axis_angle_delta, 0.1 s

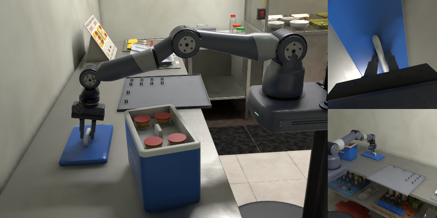R 783 55 45, 17 0 -99, 99 1 17, 26. Base. Camera 541 1224 629, -3 -92 -39, -100 5 -4

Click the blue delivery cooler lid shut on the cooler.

position: 0.1 0.1 -0.3; rotation: 0.34 -0.71 -0.61 0.1
base: 0.0 0.0 0.0
